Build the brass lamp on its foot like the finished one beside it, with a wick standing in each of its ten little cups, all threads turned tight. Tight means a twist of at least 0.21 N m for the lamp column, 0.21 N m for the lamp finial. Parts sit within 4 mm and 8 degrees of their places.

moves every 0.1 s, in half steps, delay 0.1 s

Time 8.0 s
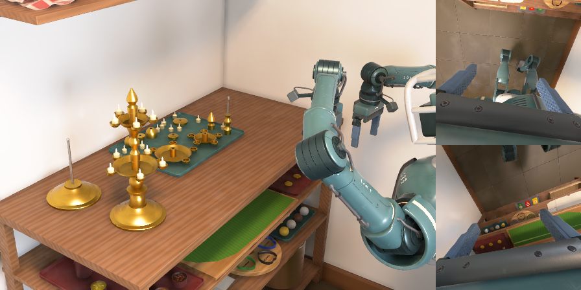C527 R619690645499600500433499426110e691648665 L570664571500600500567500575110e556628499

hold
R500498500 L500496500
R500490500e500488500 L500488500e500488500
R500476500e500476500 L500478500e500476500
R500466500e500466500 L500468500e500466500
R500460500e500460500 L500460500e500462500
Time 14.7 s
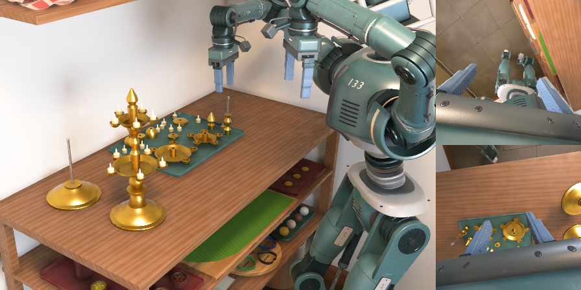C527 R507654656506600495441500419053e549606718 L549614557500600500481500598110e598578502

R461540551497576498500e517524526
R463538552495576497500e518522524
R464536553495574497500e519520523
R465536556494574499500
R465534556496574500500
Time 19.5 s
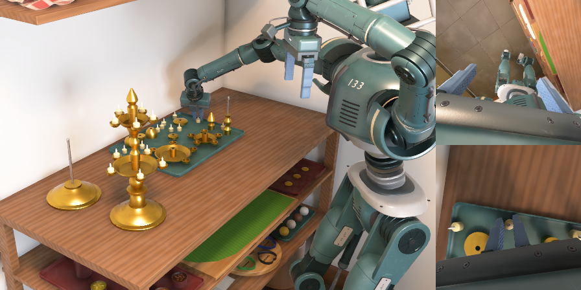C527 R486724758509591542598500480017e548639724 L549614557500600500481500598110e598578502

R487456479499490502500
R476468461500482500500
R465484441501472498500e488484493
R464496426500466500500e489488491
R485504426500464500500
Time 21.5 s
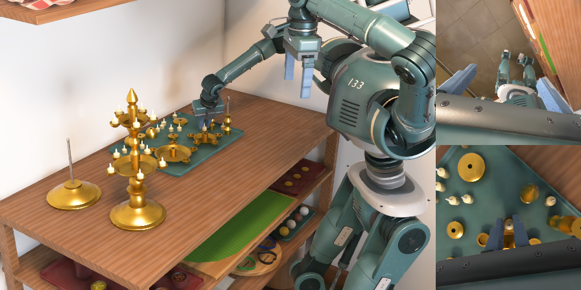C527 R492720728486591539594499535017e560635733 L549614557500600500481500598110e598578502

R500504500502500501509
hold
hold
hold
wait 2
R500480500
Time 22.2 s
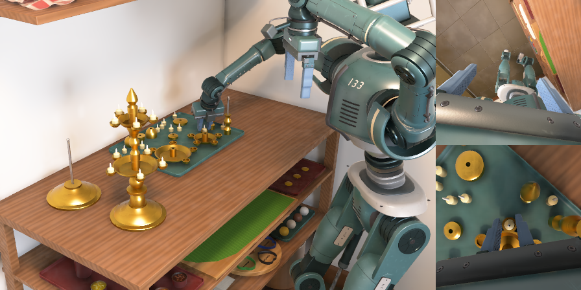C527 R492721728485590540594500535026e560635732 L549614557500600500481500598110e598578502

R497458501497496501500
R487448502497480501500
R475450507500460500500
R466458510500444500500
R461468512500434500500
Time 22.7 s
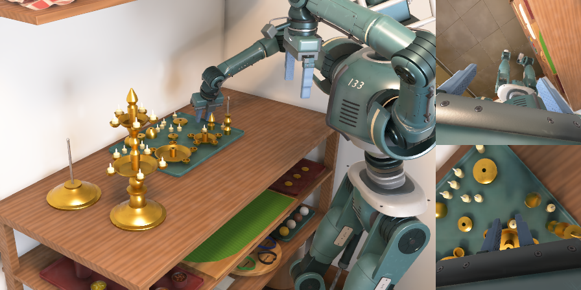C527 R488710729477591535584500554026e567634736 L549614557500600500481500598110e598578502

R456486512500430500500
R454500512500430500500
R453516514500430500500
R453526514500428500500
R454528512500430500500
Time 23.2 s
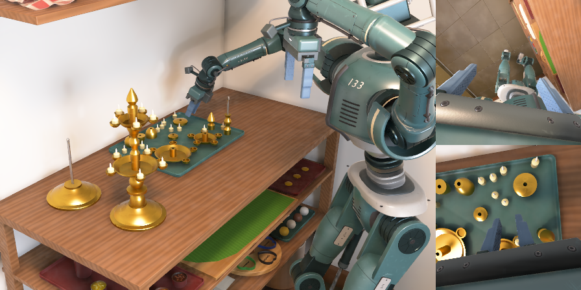C527 R477708732462591517541500591026e568634736 L549614557500600500481500598110e598578502

R456524512499434502500
R465520508499446502500
R475514507500460500500
R487508502502478501500
hold
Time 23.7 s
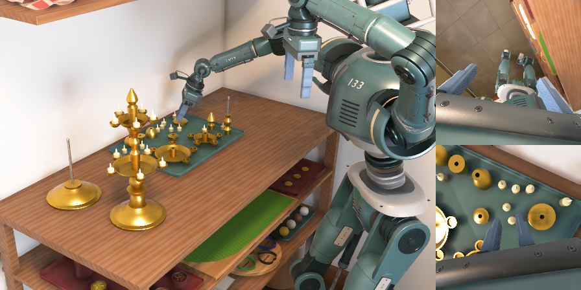C527 R467715735459591494487500599026e559637732 L549614557500600500481500598110e598578502

R501500498500498500500
hold
hold
R499522502
R501542503
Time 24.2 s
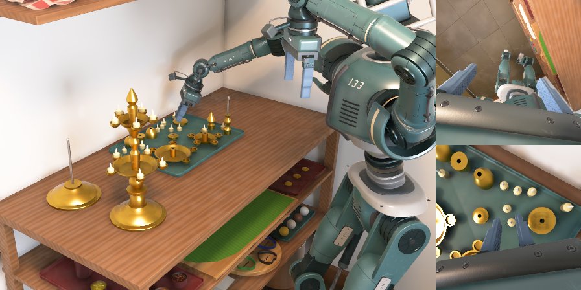C527 R467715735458591494486500599026e558637731 L549614557500600500481500598110e598578502

R501544503e483508490
R500532500
R500518500
R502512501500500500489
hold
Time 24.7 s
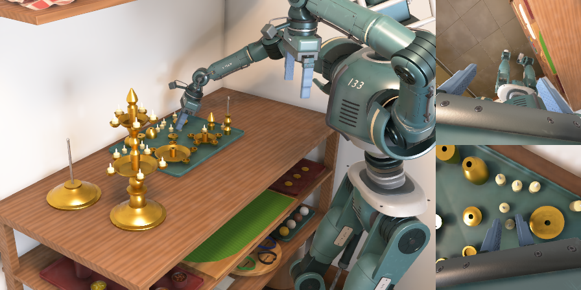C527 R467724736459591494486500599026e555639730 L549614557500600500481500598110e598578502

R500500500
R500498500
hold
hold
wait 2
R500476500500502500500
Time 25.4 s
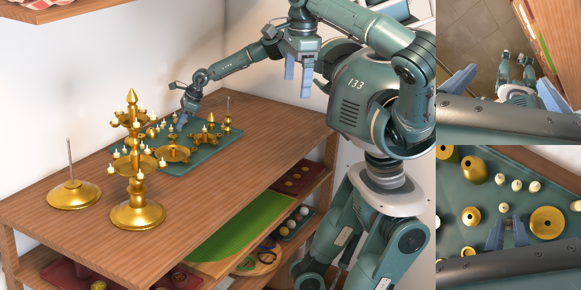C527 R467724736459591494486500599017e555639729 L549614557500600500481500598110e598578502

R503452499500504500500
R507434492502514501500
R512436484502524501500
R519460472500530500500
R529492459500530500500
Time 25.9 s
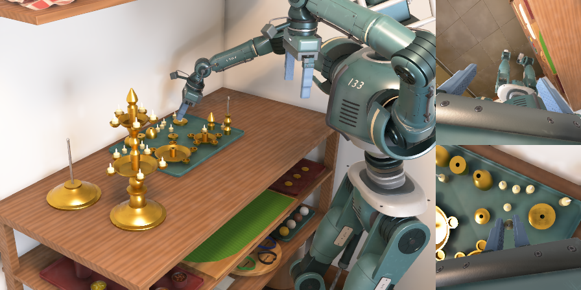C527 R469711733457590500499499600017e563634734 L549614557500600500481500598110e598578502

R538518443500532500500
R540530435500534500500
R537530445500530500500
R525522461500522500500
R514512480
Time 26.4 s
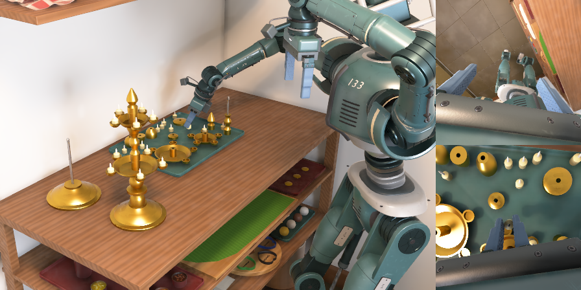C527 R477715720459590511524499597017e565635735 L549614557500600500481500598110e598578502

hold
R500500500
hold
hold
R498510499
R499518497498500499500
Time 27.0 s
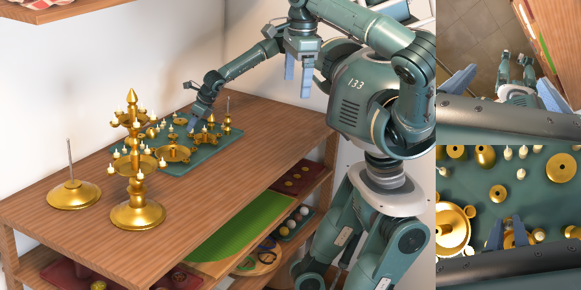C527 R479717717459591512528500596017e565635735 L549614557500600500481500598110e598578502

R501520498
R500514500
R500508500
R500504500500500500509
hold
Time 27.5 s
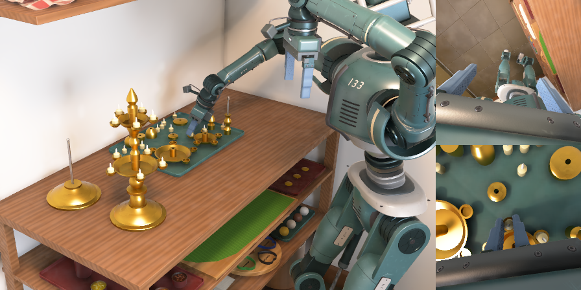C527 R479721717460591512528500596017e563636734 L549614557500600500481500598110e598578502

hold
hold
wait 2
R500482500
R497466501
R488464509499504502500
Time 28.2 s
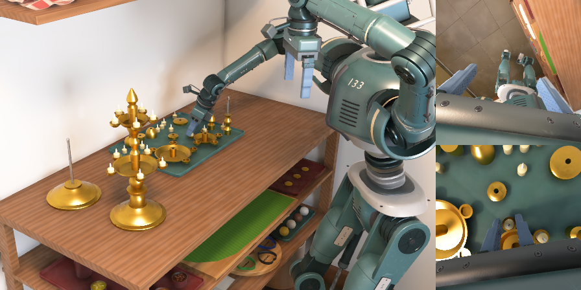C527 R479718717460591512529500596026e564635734 L549614557500600500481500598110e598578502

R479476520502506501500
R460488537500510500500
R443498550500514500500
R436504558500518500500
R437506556500518500500e443500467
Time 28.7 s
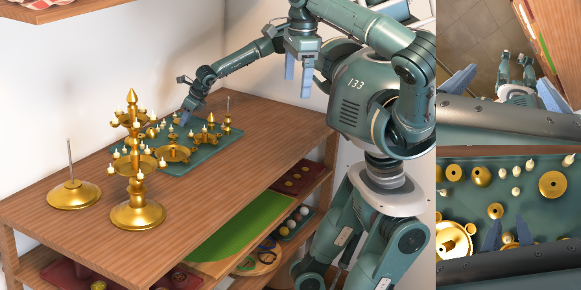C527 R469714726461591515537500593026e557635730 L549614557500600500481500598110e598578502

R450504543500512500500e454500468
R467500529502508501500
R487500515
R494500506
hold
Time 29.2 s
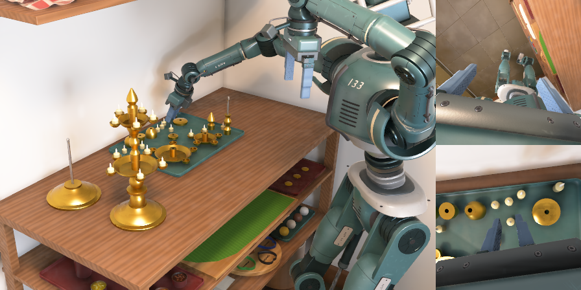C527 R460715735462591519545500589026e549635725 L549614557500600500481500598110e598578502

hold
R501522498
R501540498
R500544500
R500532500
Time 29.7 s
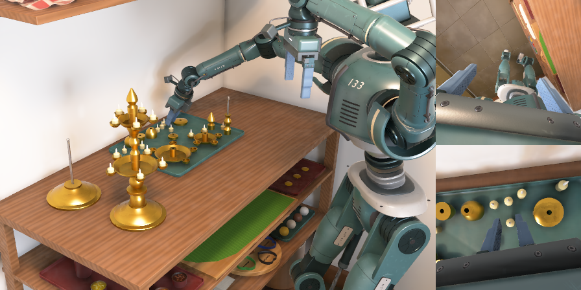C527 R459720734462591519545500589026e547638724 L549614557500600500481500598110e598578502

R500520500
R498510499500500500489
hold
R500500500
R502498501
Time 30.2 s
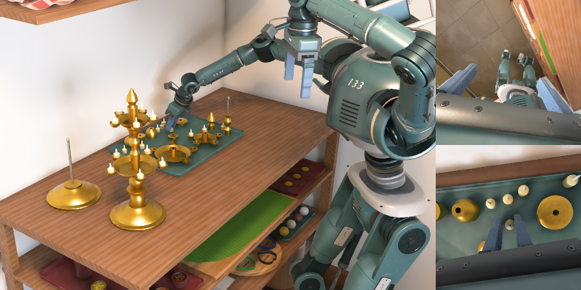C527 R459724734462591519545500589017e546639723 L549614557500600500481500598110e598578502

hold
hold
hold
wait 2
R500484500
R500464500
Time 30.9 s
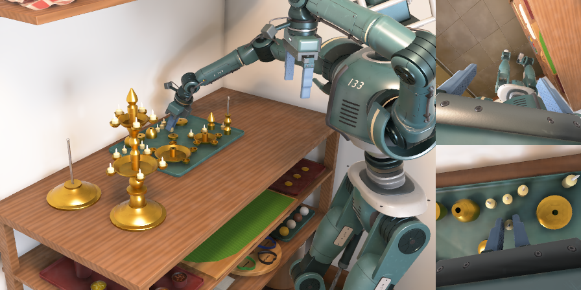C527 R459723734462591519545500589017e547639723 L549614557500600500481500598110e598578502

R500442500
R501434498
R500444500
R500462500
R500482500
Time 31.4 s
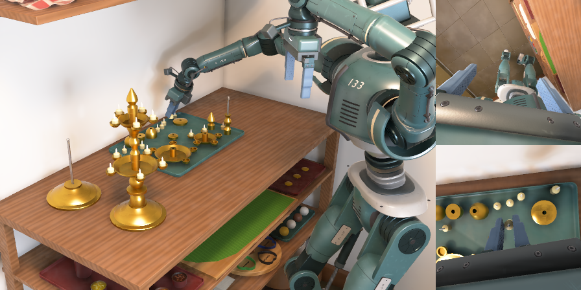C527 R459709734462591519545500589017e551634727 L549614557500600500481500598110e598578502

hold
hold
B500500501
B498498510
B495494527
B491491545
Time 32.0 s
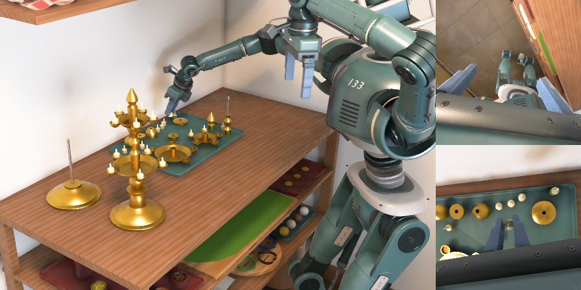C527 R458708733462591519544500590017e550634726 L550614557500600500480500598110e599578502

B489488556
B488487561
B489488557
B491490547
B495494531
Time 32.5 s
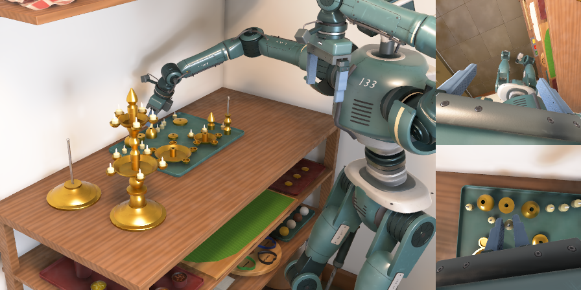C527 R441708706459591511526500597017e532634717 L566614551500600500461500592110e625578508

B498498513
hold
hold
hold
hold
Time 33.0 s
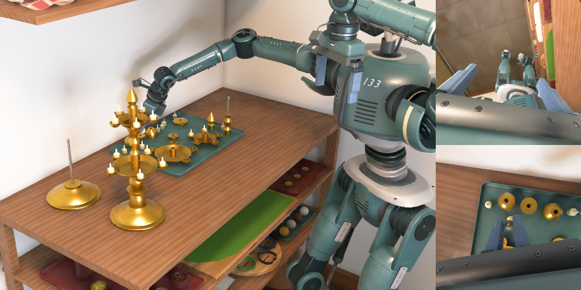C527 R437708698458591509520500598017e528634714 L570614550500600500456500590110e632578510

R503500499
R520502502
R538504506
R561512510
R579520511
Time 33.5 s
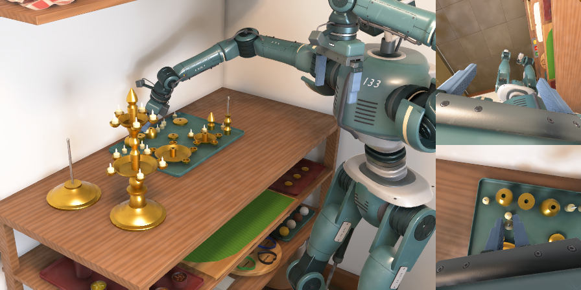C527 R443709698458590509520500598017e533634720 L570614550500600500456500590110e632578510

R584530511
R577534510
R559528506
R539518504
R520510502
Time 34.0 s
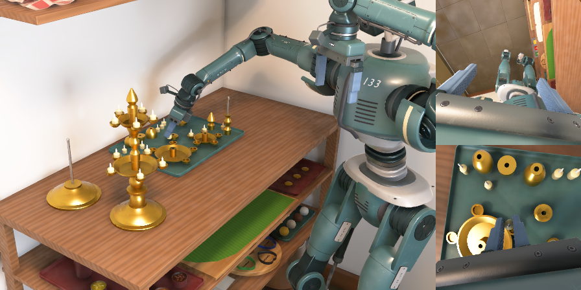C527 R462716700458590509520500598017e545636730 L570614550500600500456500590110e632578510

hold
hold
hold
R498508499
R498518499
R497520501
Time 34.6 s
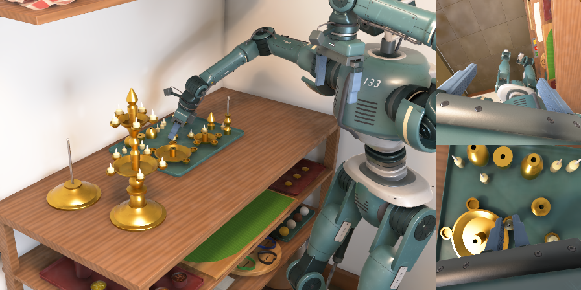C527 R463718701458591509520500598017e545636730 L570614550500600500456500590110e632578510

R497516501
R500508500
R500504500500500500509
hold
hold
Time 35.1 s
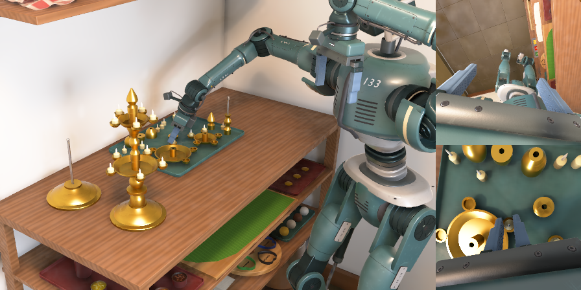C527 R463721701459591509520500598023e544636729 L570614550500600500456500590110e632578510

hold
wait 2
R501480498
R498464499
R488464497
R470474496501498498500
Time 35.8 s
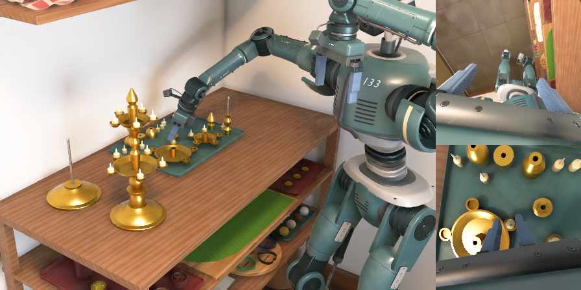C527 R463717701458591508520500598026e545636730 L570614550500600500456500590110e632578510

R442488492500494500500
R423500490500492500500e440492456
R412504488500492500500e432494442
R412502488500494500500e436500435
R432504490500494500500e455506446
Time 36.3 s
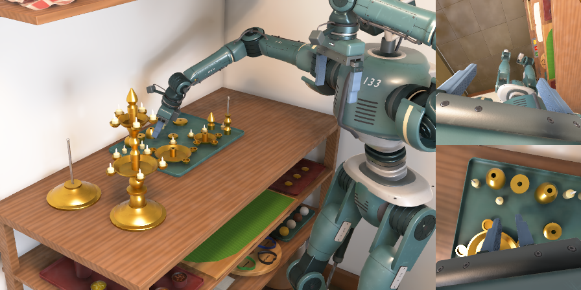C527 R447714699459591506515500599026e534635721 L570614550500600500456500590110e632578510

R456502493e468506463
R480502498
hold
hold
hold
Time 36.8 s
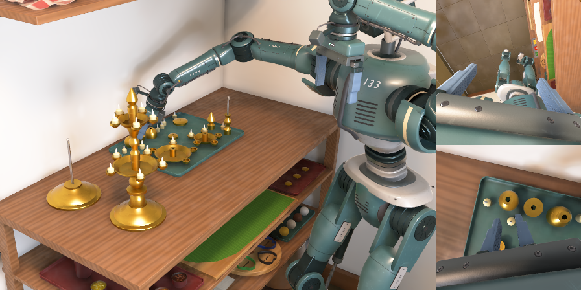C527 R436715697459591505513500599026e526636712 L570614550500600500456500590110e632578510

hold
hold
R499522502
R496542502
R496546502500498500500
R499534502
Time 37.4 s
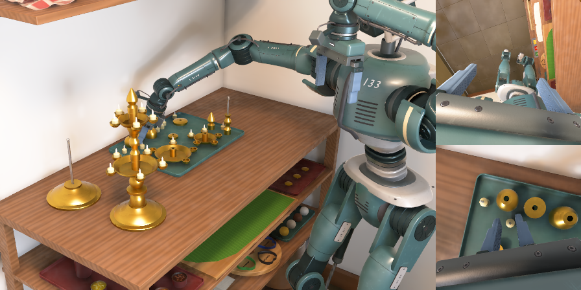C527 R436722697458591505512500599026e524639710 L570614550500600500456500590110e632578510

R502520501
R500510500500500500489
hold
R500500500
R500498500
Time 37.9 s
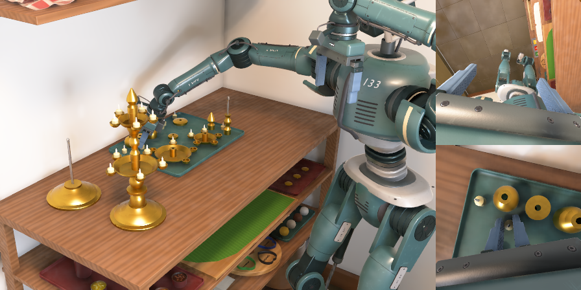C527 R436725698458591505512500599017e524640709 L570614550500600500456500590110e632578510

hold
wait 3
R503480499499502502500
R506462494499504502500
R519460483500510500500
R532466468501516498500
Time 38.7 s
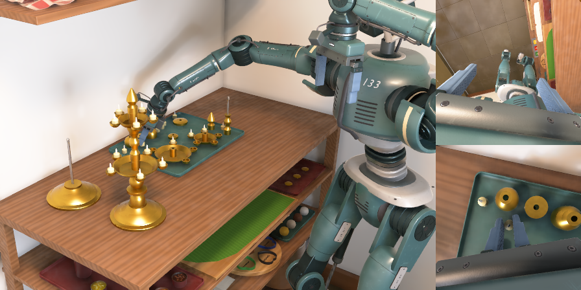C527 R436720697458590505513500599017e525638711 L570614550500600500456500590110e632578510

R538474462500520500500
R539484460500522500500
R531502470500520500500
R518516481500516500500
R508516491
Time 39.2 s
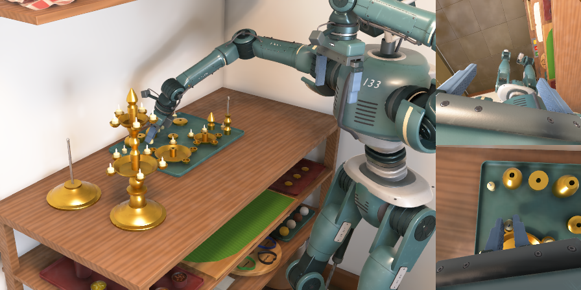C527 R445715688459590512530500595017e528634714 L570614550500600500456500590110e632578510

hold
hold
hold
R501510503
R501518503501500498500
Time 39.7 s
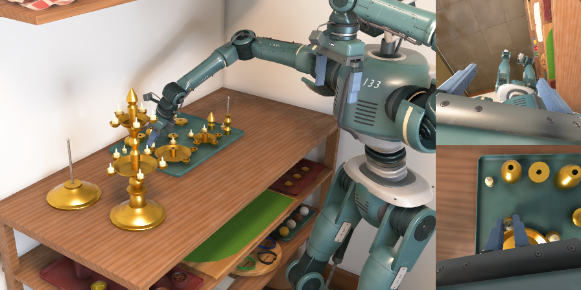C527 R446717687460590514533501594017e527635713 L570614550500600500456500590110e632578510

R502520501
R501516498
R500510500
R500504500500500500509
hold
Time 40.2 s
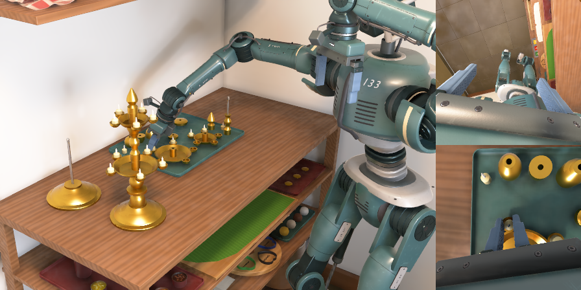C527 R447721687460591514533500594017e526636712 L570614550500600500456500590110e632578510

hold
hold
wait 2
R499478502500502500500e501488505
R498458508499504502500e510480510
R500458528499508502500
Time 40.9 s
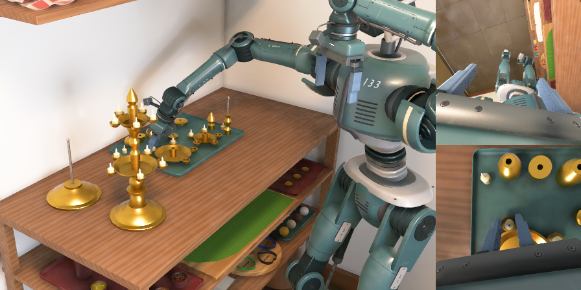C527 R447720687461591514534500594026e526635712 L570614550500600500456500590110e632578510

R506472554500516500500
R507482583500526500500
R506486605500532500500
R507490615500534500500
R509496616501534498500
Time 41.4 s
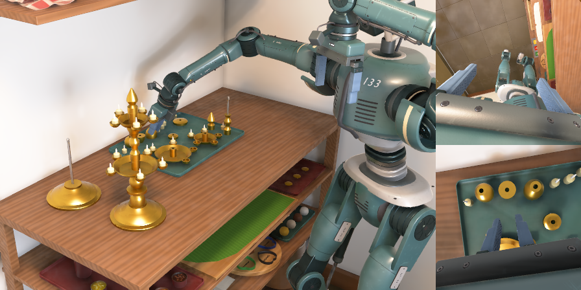C527 R448712704463591521550501587026e532633719 L570614550500600500456500590110e632578510

R510504614501534498500
R511510613502534501500
R509514612502534501500
R510516607500534500500
R507514583500526500500
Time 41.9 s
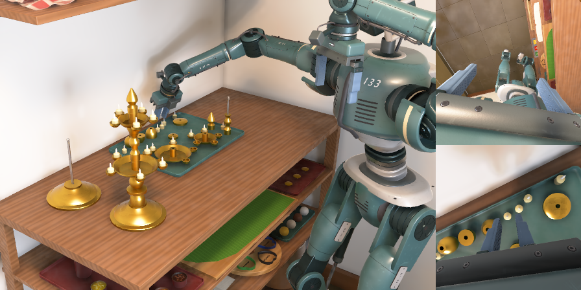C527 R450713735472591532575500566026e535636722 L570614550500600500456500590110e632578510

R505510556502518501500
R501504526
R500500507500502500500
hold
hold
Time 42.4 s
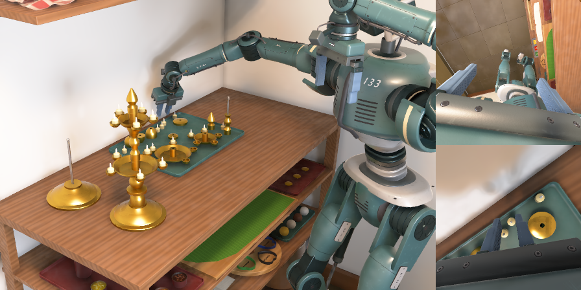C527 R452715749477591536584500555026e534638721 L570614550500600500456500590110e632578510

R501522503
R501542503e484510484
R501544503
R498532499
R500520500
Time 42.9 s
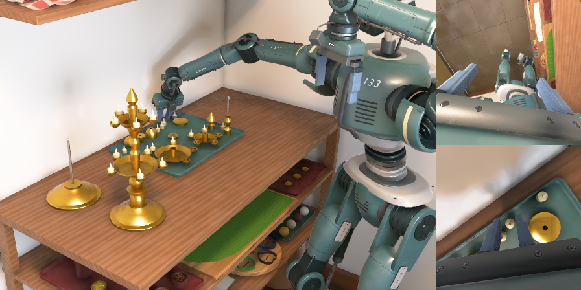C527 R452723749477590536584500555026e531640717 L570614550500600500456500590110e632578510

R500510500500500500489
hold
hold
R500498500
hold
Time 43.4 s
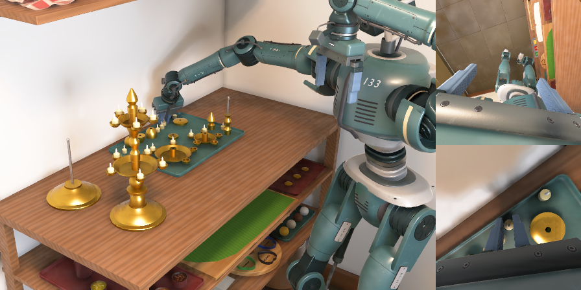C527 R452725749477590536584500555017e530641717 L570614550500600500456500590110e632578510

hold
hold
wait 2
R501478498
R504456493
R515450474
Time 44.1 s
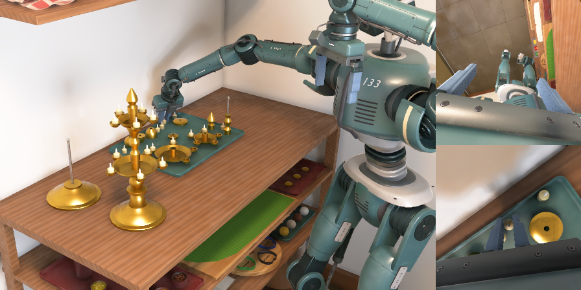C527 R452720749477590536584500555017e532638719 L570614550500600500456500590110e632578510

R526458455
R537470431
R546480413
R548484405
R551486405
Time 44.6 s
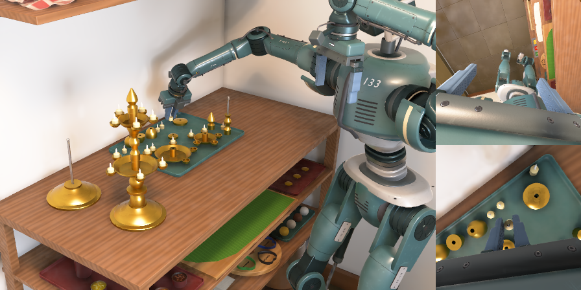C527 R462712729476590536584500555017e543635728 L570614550500600500456500590110e632578510

R551486405
R552486403
R552488403
R552496406
R547516411
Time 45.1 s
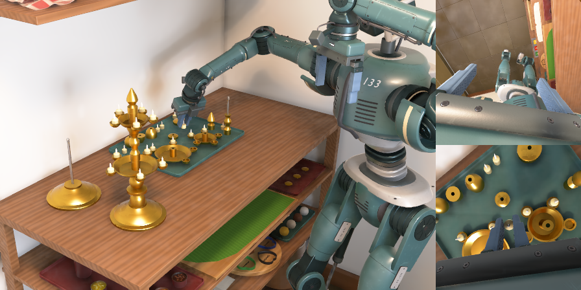C527 R475708706476590536584501555017e545635730 L570614550500600500456500590110e632578510

R541536422
R529542445
R519538467
R509524484
hold
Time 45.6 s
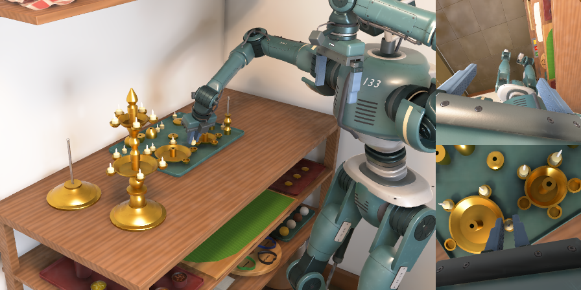C527 R483717690477591535584500554017e538636725 L570614550500600500456500590110e632578510

hold
hold
R497508501
R497516501
R498518499
R498514499
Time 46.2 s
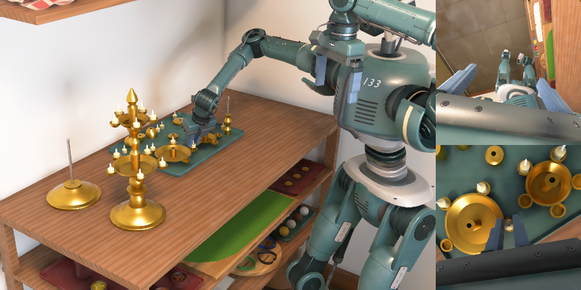C527 R483720690477591535584500554017e537636724 L570614550500600500456500590110e632578510

R500510500
R500504500502500501509
hold
R500500500500500500500
hold
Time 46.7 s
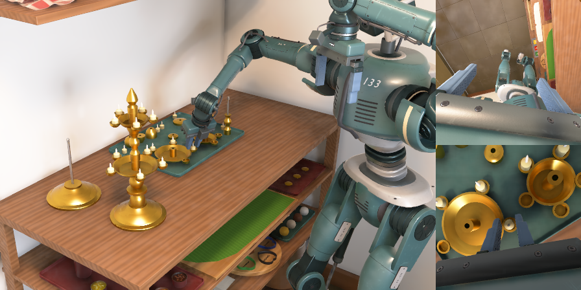C527 R482721690477591536584500555026e536637723 L570614550500600500456500590110e632578510

hold
hold
R500478500
R501456503
R493442512
R485440526501502498500
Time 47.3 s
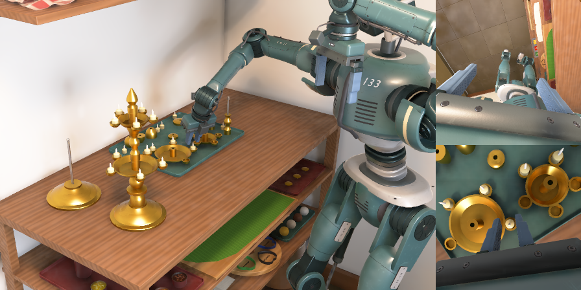C527 R482715691477591535584500555026e538636725 L570614550500600500456500590110e632578510

R470454547499504497500
R459474567498506499500
R451492580500506500500
R446500585502506501500
R445508586502506501500
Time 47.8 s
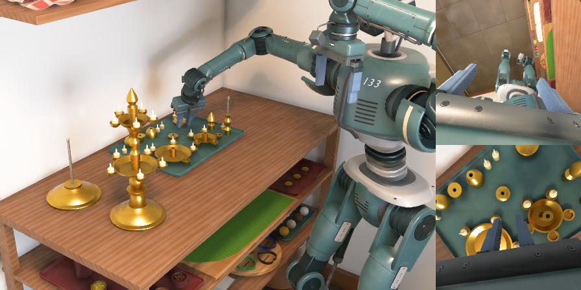C527 R471707709479591537586499550026e542635728 L570614550500600500456500590110e632578510

R446514585500506500500e486496492
R447518583499506502500e478496485
R447522583499506502500e471500479
R448528581e465506473
R450526575502504501500e459508463
